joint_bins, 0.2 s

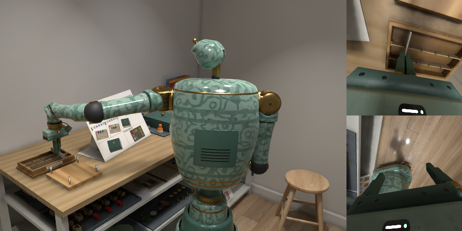R joints 1 -2 -4 104 38 -119 43, 351 -216 656, 0 0 -100, 0 -100 0, 110. L joints 105 127 -104 72 118 -96 30, 56 756 895, 0 1 -100, -82 58 0, 2. Torso joints 297. Base. Camera -1321 117 1573, 94 5 -32, 6 -100 2

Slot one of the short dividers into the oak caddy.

128 128 128 128 128 128 128 255 132 127 121 126 125 134 125 0 128 128 128 128
